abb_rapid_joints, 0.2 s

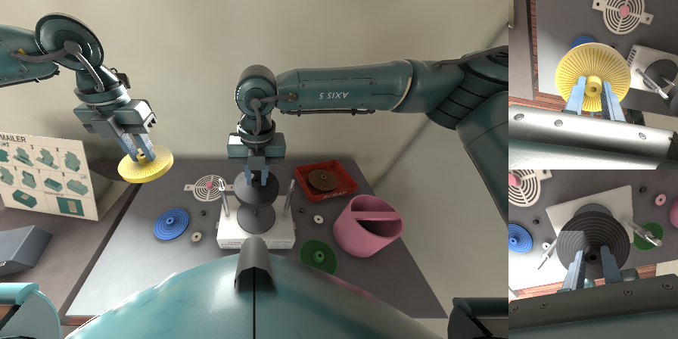R joints 102 17 -94 105 -79 87 88, 379 -5 246, 0 -1 -100, -1 -100 1, 24. L joints 119 58 -104 113 -73 94 53, 403 255 303, 0 0 -100, 0 -100 0, 24. Torso joints 430. Base. Head 0 46. Camera 110 0 559, 70 0 -72, 0 -100 0
T_ROB_R: MoveAbsJ [102.0,17.3,-93.7,105.3,-78.9,87.3,87.6], vmax, fine, tool0;
T_ROB_R: g_MoveTo 24.2;
T_ROB_L: MoveAbsJ [118.5,58.5,-104.3,113.1,-72.5,93.8,53.2], vmax, fine, tool0;
T_ROB_L: g_MoveTo 24.1;
Set_torso [429.5];
Set_base [0.0,0.0,0.0];
Set_head [0.0,45.9];

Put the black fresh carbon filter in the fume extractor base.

T_ROB_R: MoveAbsJ [101.9,17.3,-93.8,105.2,-79.0,87.2,87.6], vmax, fine, tool0;
T_ROB_R: g_MoveTo 0.1;
T_ROB_L: MoveAbsJ [118.6,58.5,-104.3,113.1,-72.5,93.9,53.2], vmax, fine, tool0;
T_ROB_L: g_MoveTo 0.4;
Set_base [-0.2,0.0,0.0];
